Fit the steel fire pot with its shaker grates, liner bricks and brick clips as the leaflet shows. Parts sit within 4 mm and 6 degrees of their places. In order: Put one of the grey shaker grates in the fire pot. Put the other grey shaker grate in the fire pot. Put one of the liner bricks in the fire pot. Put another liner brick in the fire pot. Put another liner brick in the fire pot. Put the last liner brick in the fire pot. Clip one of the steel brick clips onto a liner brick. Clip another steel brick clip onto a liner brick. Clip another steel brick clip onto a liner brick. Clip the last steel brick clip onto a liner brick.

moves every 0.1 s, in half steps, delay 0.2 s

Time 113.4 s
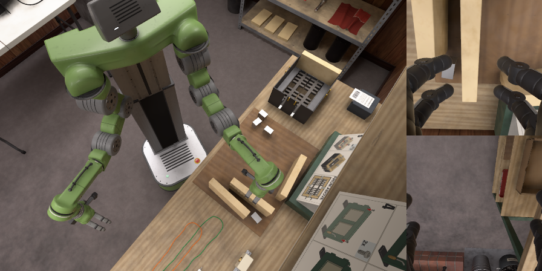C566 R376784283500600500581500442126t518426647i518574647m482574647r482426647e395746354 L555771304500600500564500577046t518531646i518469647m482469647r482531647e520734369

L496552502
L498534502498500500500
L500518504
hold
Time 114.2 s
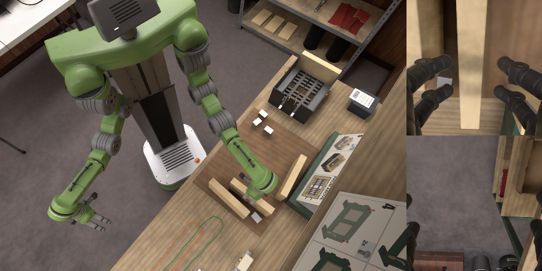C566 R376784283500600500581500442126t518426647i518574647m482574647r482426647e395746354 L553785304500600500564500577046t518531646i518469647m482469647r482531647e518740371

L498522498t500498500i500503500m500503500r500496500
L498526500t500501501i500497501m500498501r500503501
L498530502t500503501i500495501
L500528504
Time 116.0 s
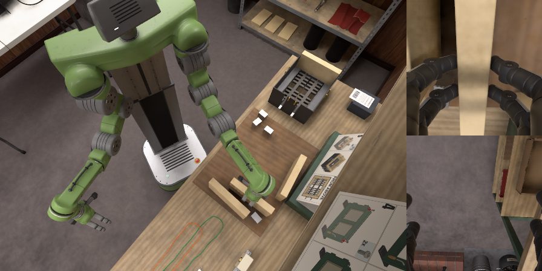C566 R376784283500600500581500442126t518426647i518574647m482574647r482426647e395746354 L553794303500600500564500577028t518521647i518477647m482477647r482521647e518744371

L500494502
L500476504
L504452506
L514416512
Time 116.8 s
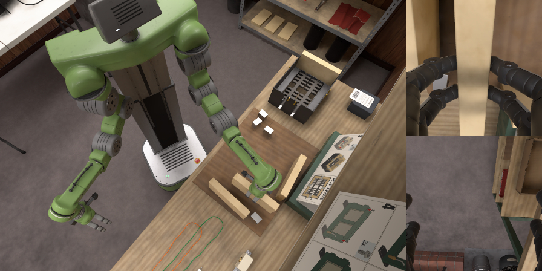C566 R376784283500600500581500442126t518426647i518574647m482574647r482426647e395746354 L556779307500600500564500577025t518519646i518478646m482478646r482519646e519738372

L537406537
L549438551
Re500502496 L561464569e522464536
L569476583
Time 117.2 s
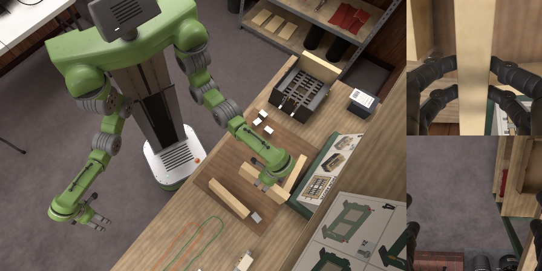C566 R376784283500600500581500442126t518426647i518574647m482574647r482426647e395746354 L564760314500600500564500576025t518519646i518478646m482478646r482519646e523725374

L569476589
L565478591
L561478591
L559480591
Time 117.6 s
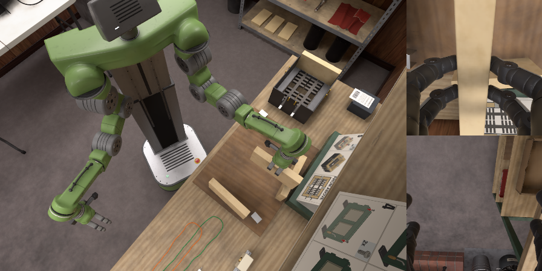C566 R376784283500600500581500442126t518426647i518574647m482574647r482426647e395746354 L579758331499600500564501576025t518519646i518478646m482478646r482519646e527721383

Re500502496 L555482593e523490538
L553480595e523492538
L549480597e523494538
L547480599e523494538
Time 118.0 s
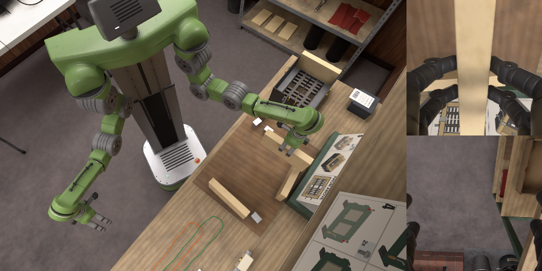C566 R377784283500600500581500442126t518426647i518574647m482574647r482426647e395747354 L592757351499600499564501576025t518519646i518478646m482478646r482519646e532720392

L543480601e521490538
L541478601
L537480601
L533480604
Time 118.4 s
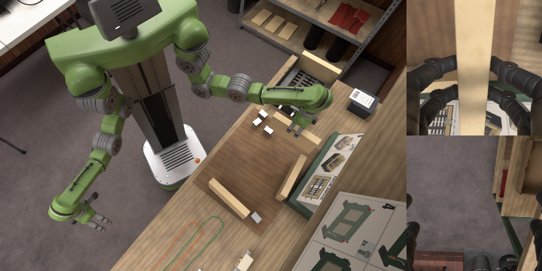C566 R377784283500600500581500442126t518426647i518574647m482574647r482426647e395747354 L604755372499600499564501577025t518519646i518478646m482478646r482519646e537720401

L531480606
Re500502498 L529478606e517486540
L525480606e517486542
L521482606e519490542
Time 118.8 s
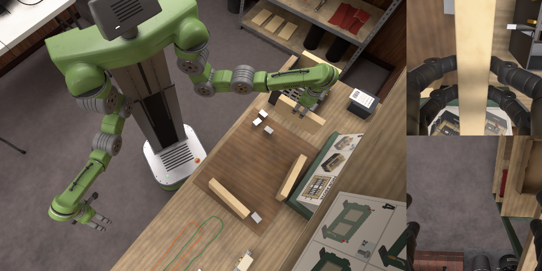C566 R377784283500600500581500442126t518426647i518574647m482574647r482426647e395747354 L612754395499600499564501576025t518519646i518478646m482478646r482519646e541719410

L519480606e519492542
L517486602e519494542
L513494592e515498538
L505506564e506504526
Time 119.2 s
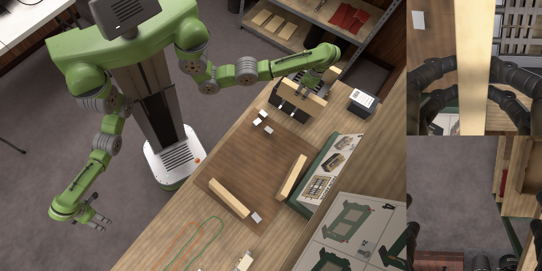C566 R377784283500600500581500442126t518426647i518574647m482574647r482426647e395747353 L618753417499600499564501577025t518519646i518478646m482478646r482519646e545717420

L500510536e500508514
L496504512e500504504
Le500498500
hold
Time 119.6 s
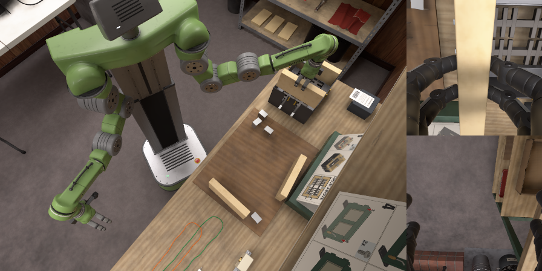C566 R377783284500600500581500442126t518426647i518574647m482574647r482426647e395747353 L620757430499600500564501576025t518519646i518478646m482479646r482519646e547719426

hold
hold
hold
L494486502
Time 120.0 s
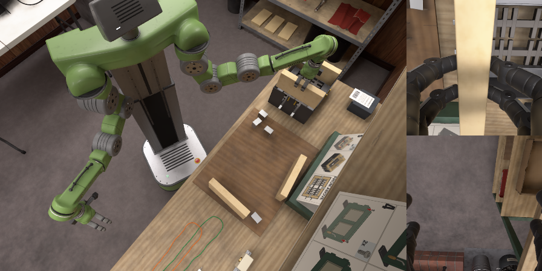C566 R377784283500600500581500442126t518426647i518574647m482574647r482426647e395747353 L620757429500600500564500577025t518519646i518478646m482478646r482519646e547720426

L492484500
hold
hold
hold
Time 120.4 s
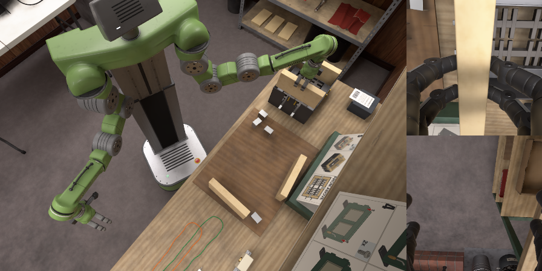C566 R377783283500600500581500442126t518426647i518574647m482574647r482426647e395747353 L620757430500600500564500577025t518519646i518478646m482478646r482519646e547719426

hold
L494496502e498498500
L494508502e496502500
L494518500e494508498
L494526500e498512498
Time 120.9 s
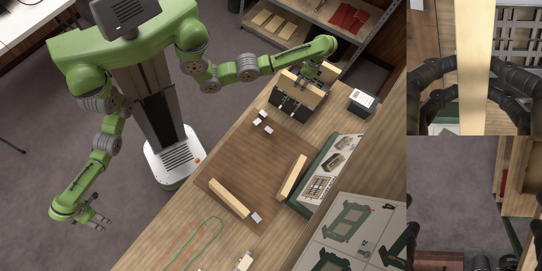C566 R377784283500600500581500442126t518426647i518574647m482574647r482426647e395747353 L620757430500600500564500577025t518519646i518478646m482479646r482519646e547720426

Re502492502 L494540498e496528498
L492552498
L492552496
L492542496
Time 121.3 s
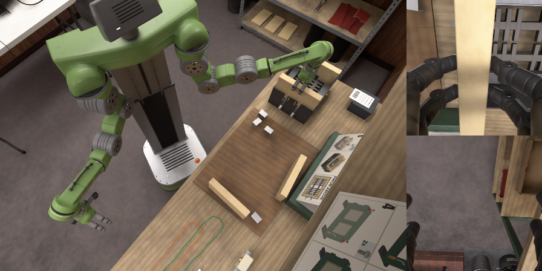C566 R377783283500600500581500442126t518426647i518574647m482574647r482426647e395747353 L620766429499600500564500577025t518519646i518478646m482479646r482519646e545724426

L492526498
L494514500
L494508500
L496504500
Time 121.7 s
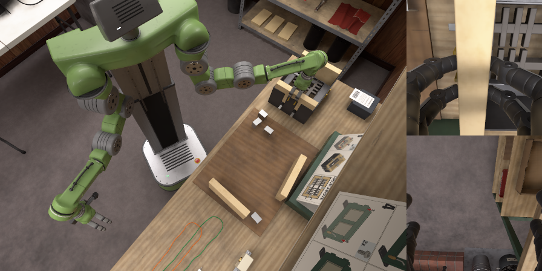C566 R377784283500600500581500442126t518426647i518574647m482574647r482426647e395746354 L619779429499600500564500577025t518519646i518478646m482478646r482519646e544733426

L494498500
hold
L496492500
hold
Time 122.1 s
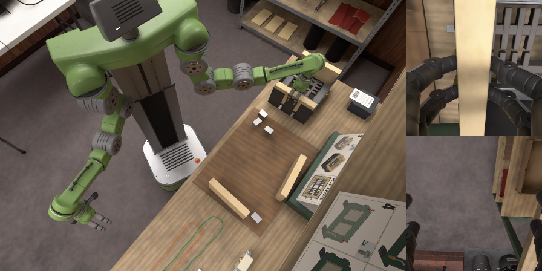C566 R377784283500600500581500442126t518426647i518574647m482574647r482426647e395746354 L619782429500600500564500577025t518519646i518479646m482479646r482520646e543735426

Lt500486493i500528487m500528487r500473487
Lt500519500i500488500m500488500r500511500
Lt500520499i500489499r500510499
Lt500522498i500488499m500488499r500510498
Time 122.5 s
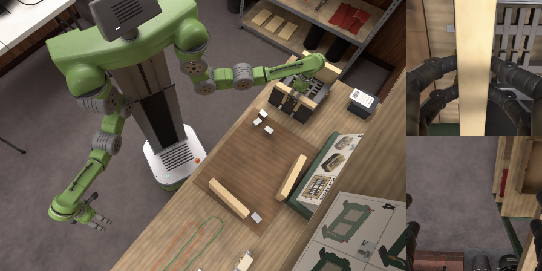C566 R377784283500600500581500442126t518426647i518574647m482574647r482426647e395746354 L619782429500600500564501577026t518521646i518479646m482479646r482521646e544735426

L494510502t500504500i500490500m500490500r500510500
Lt500494501i500498501m500498500r500504501
Lt500490502i500501501m500502501r500500502
Li500503501
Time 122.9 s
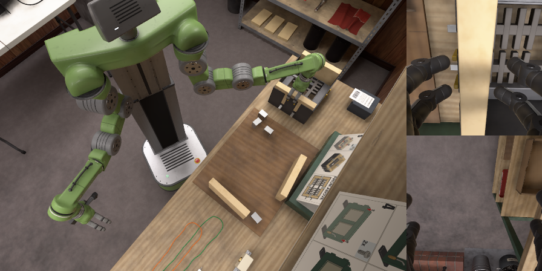C566 R376784283500600500581500442126t518426647i518574647m482574647r482426647e395746354 L619782429500600500564500577058t518540645i518466645m482465646r482533645e544735426

Li500503501
hold
Li500501500
hold
hold
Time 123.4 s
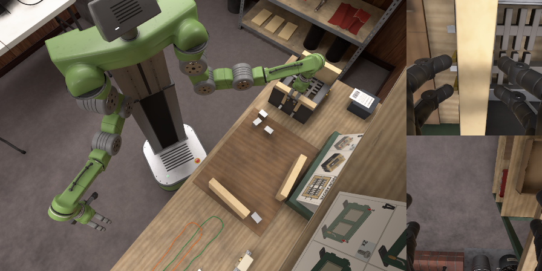C566 R376784283500600500581500442126t518426647i518574647m482574647r482426647e395746354 L619782429500600500564500577047t518531646i518469647m482468646r482531647e543735426

hold
hold
L500498500
hold
L500498500
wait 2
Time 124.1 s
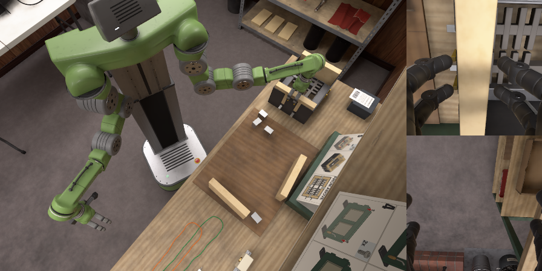C566 R376784283500600500581500442126t518426647i518574647m482574647r482426647e395746354 L619782429500600500564500577046t518531646i518469647m482468646r482531647e544735426

L496478502
L496456498
L494442486
L486442466
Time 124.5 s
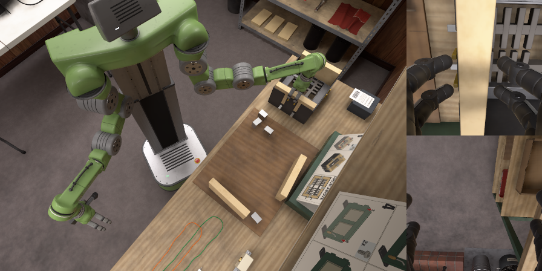C566 R376784283500600500581500442126t518426647i518574647m482574647r482426647e395746354 L619779429500600500564500577046t518531646i518469647m482468646r482531647e544734426

L475456438
L465478414
L459492401500502502500
L455500399
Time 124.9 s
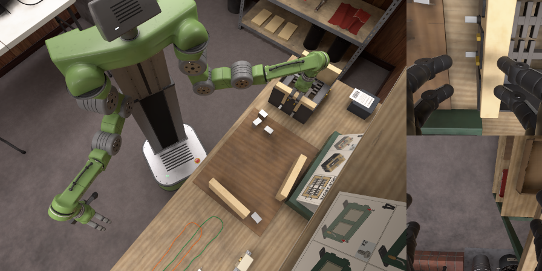C566 R376784283500600500581500442126t518426647i518574647m482574647r482426647e395746354 L616769419500600500564500577046t518531646i518469647m482468646r482531647e542728422

L453504399
L451508401
L449508401
L447508403498502500500
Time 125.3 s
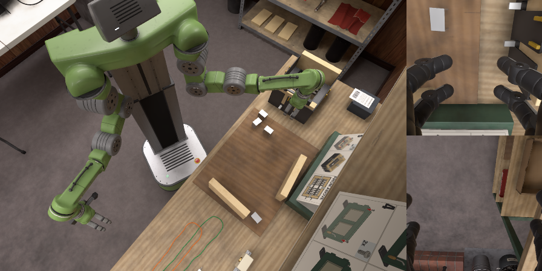C566 R376784283500600500581500442126t518426647i518574647m482574647r482426647e395746354 L606770397500600500565499576046t518531646i518469647m482468646r482531647e534727414

L445506405
L443506405498502502500
L439508407500502502500
L437508409
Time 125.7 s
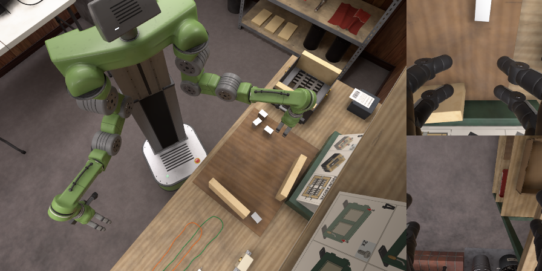C566 R376784283500600500581500442126t518426647i518574647m482574647r482426647e395746354 L595771376501600500566499575046t518531646i518469647m482468646r482531647e527728408

L437506411498504500500
L435506413
L431506415498502502500
L429508417498502502500
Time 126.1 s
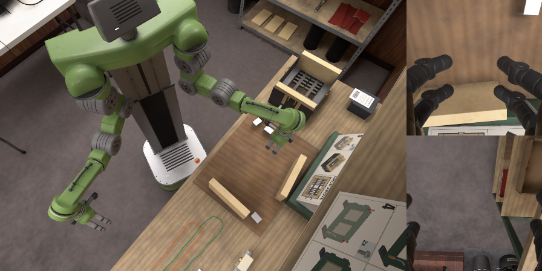C566 R376784283500600500581500442126t518426647i518574647m482574647r482426647e395746354 L581773355501600500567499574046t518531646i518469647m482468646r482531647e521728401

L429506419
L427506421500502500500
L423506421
L421506423498502502500
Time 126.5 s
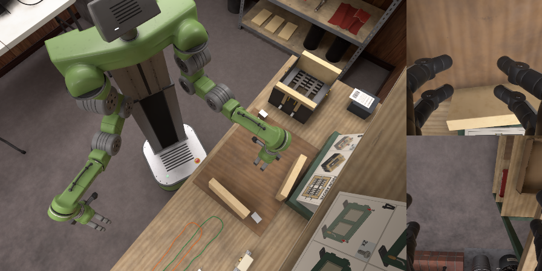C566 R376784283500600500581500442126t518426647i518574647m482574647r482426647e395746354 L566775337500600500568499573046t518531646i518469647m482468646r482531647e517728395

L421506425498502502500
L419506427
L417508429498502500500
L417510433
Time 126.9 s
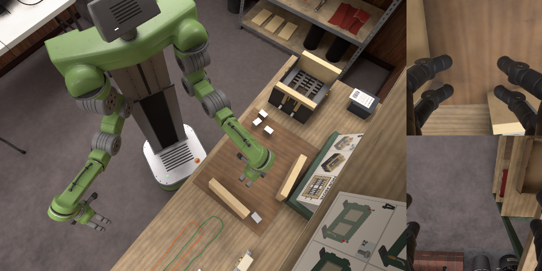C566 R376784283500600500581500442126t518426647i518574647m482574647r482426647e395746354 L548776320500600501569499572046t518531646i518469647m482468646r482531647e512727387

L421516439
L429522447
L454530467
L478532486
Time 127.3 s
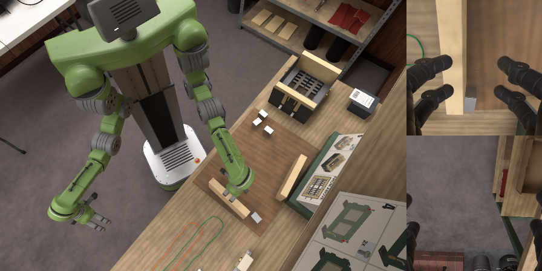C566 R376784283500600500581500442126t518426647i518574647m482574647r482426647e395746354 L531780306500600501570499572046t518531646i518469647m482468646r482531647e507726379

L496520498
hold
L502500504
hold
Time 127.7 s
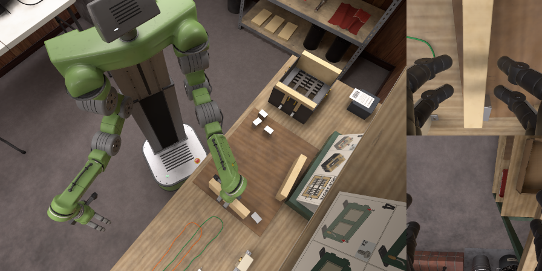C566 R376784283500600500581500442126t518426647i518574647m482574647r482426647e395746354 L526785302500600500570500572046t518531646i518469647m482468646r482531647e504728376

hold
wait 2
L502498504
hold
L502498504
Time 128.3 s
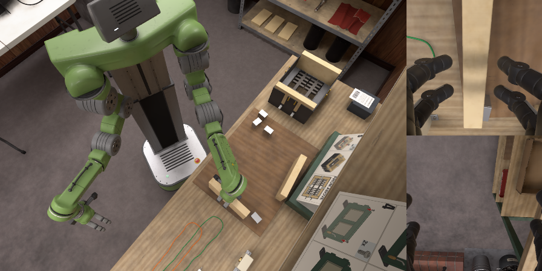C566 R376784283500600500581500442126t518426647i518574647m482574647r482426647e395746354 L526785302500600500570500572046t518531646i518469647m482468646r482531647e504729376

hold
hold
L500508502500502500500t500498500i500503500m500502500r500497500
L500518504500502502500t500494499i500509498m500509498r500490498e502516496
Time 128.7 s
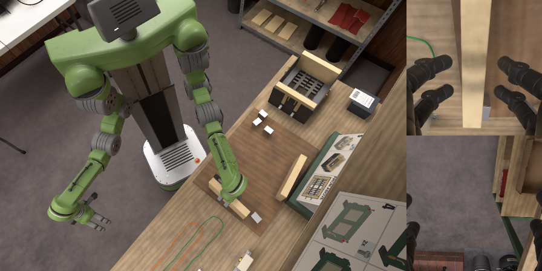C566 R376784283500600500581500442126t518426647i518574647m482574647r482426647e395746354 L527785302500600500570500572046t518531646i518469647m482468646r482531647e505729376

L500524504t500498500i500503500m500503500r500497500
L502528502t500501500i500498500m500499500r500502500
L502528502m500496501
L500526504
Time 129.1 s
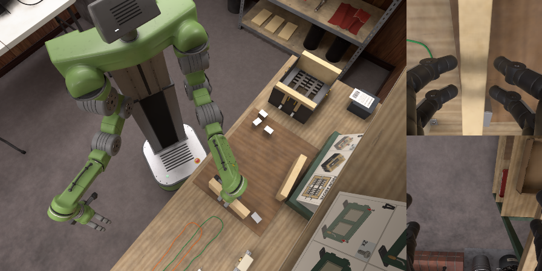C566 R376784283500600500581500442126t518426647i518574647m482574647r482426647e395746354 L526789302499600500570500571038t518528646i518474646m482473646r482526646e505731376

L500516504
hold
L500500502
hold
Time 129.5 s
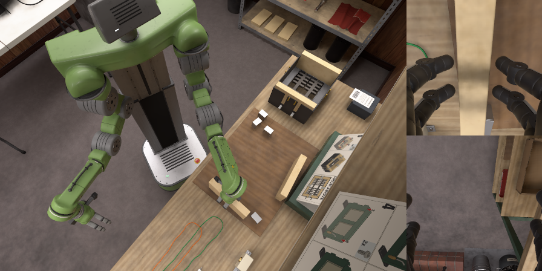C566 R376784283500600500581500442126t518426647i518574647m482574647r482426647e395746354 L527794302499600500570500571043t518530646i518470646m482470646r482530646e505734376

Lt500498500i500502500m500502500r500498500
Lt500496500i500504500m500505500r500495500
Lt500496500i500504500
Lt500496500i500504500m500505500r500496500
Lt500496500i500504500m500505500r500496500
Lt500496500i500504500m500504500r500496500
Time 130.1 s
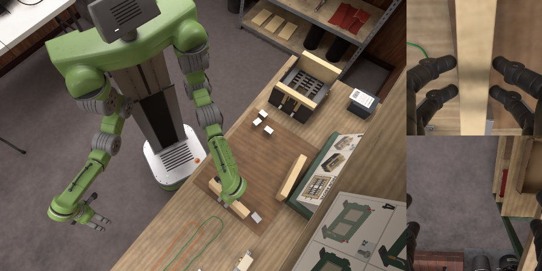C566 R376784283500600500581500442126t518426647i518574647m482574647r482426647e395746354 L527794302499600500570500571036t518526646i518474646m482474646r482525646e505734376

Lt500496500i500504500m500505500r500496500
Lt500501500i500500501m500501500r500499500
Lt500488496i500518494m500519493r500481493
Lt500475488i500536482m500536481r500464482
L502496504t500466482i500546471m500547470r500454471
L502478504
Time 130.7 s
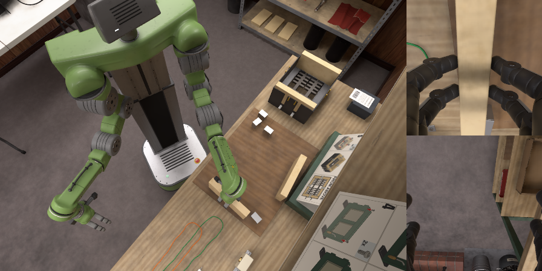C566 R376784283500600500581500442126t518426647i518574647m482574647r482426647e395746354 L526794302499600500570500571028t518522646i518478647m482478647r482522646e505734376

Re500498498 L506454504t500468483e502488496
L514418506e508470496
L526394512498498498500e514462496
L548386523498494498500e522462498
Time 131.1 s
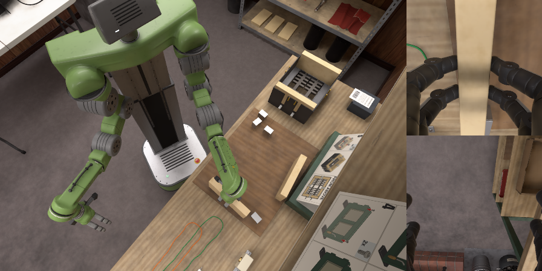C566 R376784283500600500581500442126t518426647i518574647m482574647r482426647e395746354 L527792303499600501570500571025t518520645i518479646m482479646r482520646e505734376

L566402533498492500500e530464502
L583414539498492500500
L587426543500490500500
L587430547500488498500
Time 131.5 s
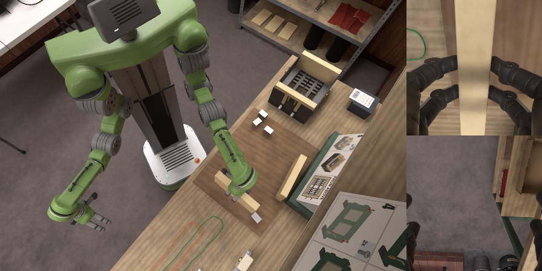C566 R376784283500600500581500442126t518426647i518574647m482574647r482426647e395746354 L536773307499600500568500574025t518520645i518479646m482479646r482520646e509727377

L585432549500488498500e540474507
L587446555500486498500
L589460559500484498500
L589468563500482500500
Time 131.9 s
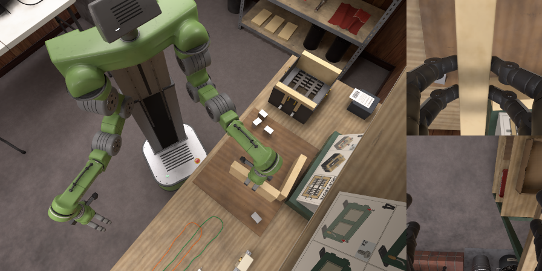C566 R376784283500600500581500442126t518426647i518574647m482574647r482426647e395746354 L555761316499600500562500579025t518520645i518479646m482479646r482520646e517721380

L587472567500480500500
L585476571500478498500
L581476573500476498500
L577474577500472498500e540486523
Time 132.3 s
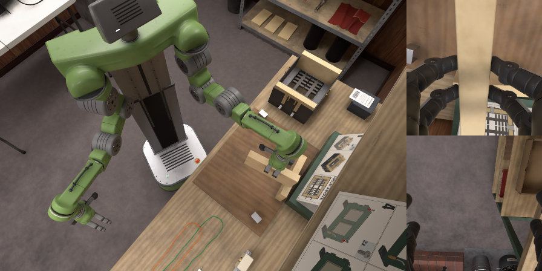C566 R376784283500600500581500442126t518426647i518574647m482574647r482426647e395746354 L575757329498600500550501586025t518520645i518479646m482479646r482520646e526717384

L573472579500470498500e540486525
L569472581500466498500e538490527
L565472583500464498500e538488527
L561474587500464498500e536482531
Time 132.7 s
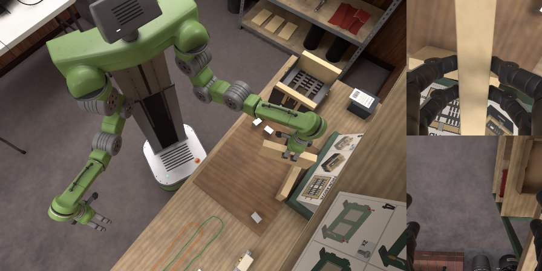C566 R377784283500600500581500442126t518426647i518574647m482574647r482426647e395746354 L593754345499600500532500595025t518520645i518479646m482479646r482520646e534715390

L559472591500462498500e536486533
L553472593500460498500e534486534
L549472597500460498500e531482538
L543470599500460498500e527480540
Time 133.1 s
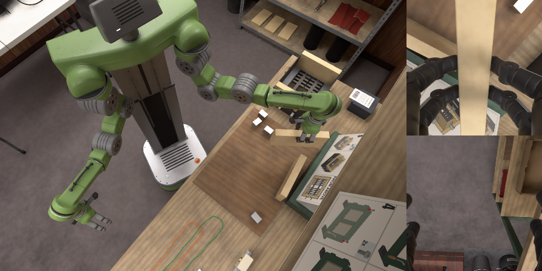C566 R377784283500600500581500442126t518426647i518574647m482574647r482426647e395746354 L608751363499600499505501600025t518520645i518479646m482479646r482520646e542713397

L537472599502462500500e525486540
L531474602502462500500e523488540
L527476604500464498500e519488544
L521480608500466498500e517490546
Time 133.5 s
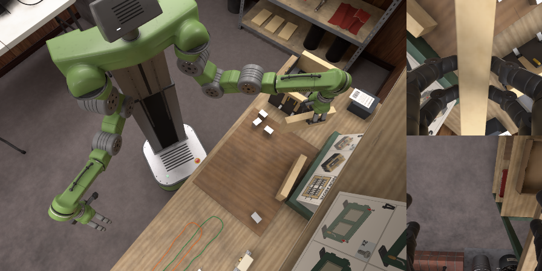C566 R377783283500600500581500442126t518426647i518574647m482574647r482426647e395746354 L619748384499600499475500597025t518520645i518479646m482479646r482520646e549711406

L517482608500468500500e515490546
L512484610500470500500e513490548
L508484610502474498500e509492548
L502484610502476498500e507492548
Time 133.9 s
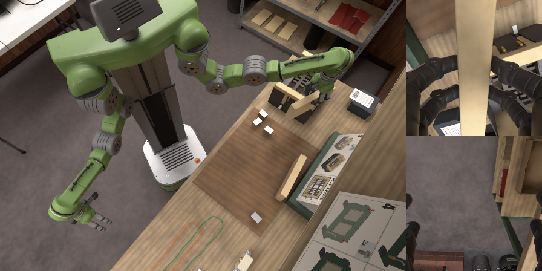C566 R377784283500600500581500442126t518426647i518574647m482574647r482426647e395746354 L625747407499600499451500587025t518520645i518479646m482479646r482520646e552710416

L497484608500478498500e505492548
L494484610500482500500e505492550
L490484610502484500500e503492550
L486484610502484500500e501492550
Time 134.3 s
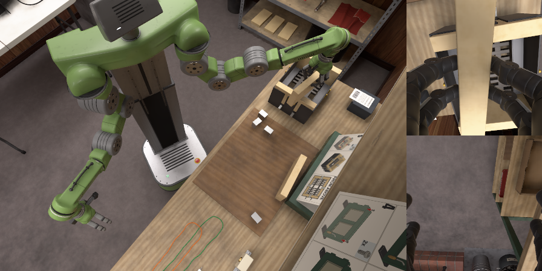C566 R377783283500600500581500442126t518426647i518574647m482574647r482426647e395746354 L627747431500600499436501576025t518520645i518479646m482479646r482520646e554709427

L481486608500486498500e499494550
L477494602500488498500e497500548
L479498588502490500500e497498542
L483506562502494500500
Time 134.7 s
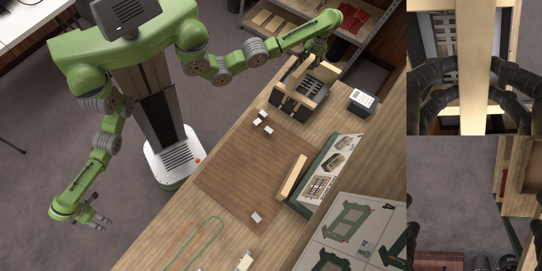C566 R377783283500600500581500442126t518426647i518574647m482574647r482426647e395746354 L625747455499600499427500568025t518520645i518479646m482479646r482520646e554709438

L488510534
L490506512
hold
hold
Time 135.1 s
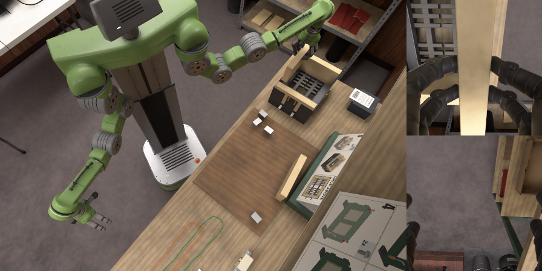C566 R377783284500600500581500442126t518426647i518574647m482574647r482426647e395746353 L623750469499600499424500565025t518520645i518479646m482479646r482520646e553711445

hold
hold
hold
L494486500
